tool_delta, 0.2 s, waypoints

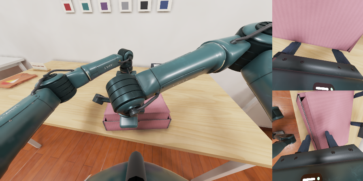R -21 298 228, -1 89 45, -3 -45 89, 50. L -54 348 455, -1 100 -1, -100 -1 -4, 106. Base. Head 0 38. Camera 1188, 0 62 79, 100 0 0

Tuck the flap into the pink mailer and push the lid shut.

R500496505517500500499 L500500500 B500500500 E500501
